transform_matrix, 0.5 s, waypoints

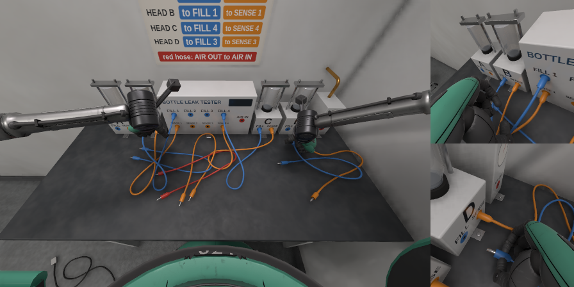R 496 -314 872, 36 21 -91, 3 -98 -22, 0, tips 18 37 105, 19 59 107, 6 45 63, -10 43 56, -22 42 51. L 460 192 979, 22 -15 -96, -57 -82 0, 14, tips 17 -27 107, 17 -67 108, 6 -44 74, -10 -40 66, -21 -39 59. Base. Head 0 47. Camera 109 0 1351, 63 0 -78, 0 -100 0
right matrix: 0.931 0.027 0.363 0.496 -0.054 -0.976 0.213 -0.314 0.360 -0.218 -0.907 0.872; gripper: 0.000; thumb: 0.018 0.037 0.105; index: 0.019 0.059 0.107; middle: 0.006 0.045 0.063; ring: -0.010 0.043 0.056; little: -0.022 0.042 0.051
left matrix: 0.791 -0.572 0.216 0.460 -0.552 -0.820 -0.150 0.192 0.263 -0.001 -0.965 0.979; gripper: 0.014; thumb: 0.017 -0.027 0.107; index: 0.017 -0.067 0.108; middle: 0.006 -0.044 0.074; ring: -0.010 -0.040 0.066; little: -0.021 -0.039 0.059
base: 0.000 0.000 0.000
head: 0.001 0.821

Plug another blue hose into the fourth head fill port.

right matrix: 0.930 0.006 0.368 0.501 -0.078 -0.974 0.213 -0.314 0.359 -0.227 -0.905 0.871; gripper: 0.001; thumb: 0.021 0.057 0.092; index: 0.023 0.039 0.093; middle: 0.007 0.045 0.063
left matrix: 0.791 -0.572 0.216 0.460 -0.552 -0.820 -0.150 0.193 0.263 0.000 -0.965 0.978; thumb: 0.017 -0.026 0.106; index: 0.017 -0.067 0.107
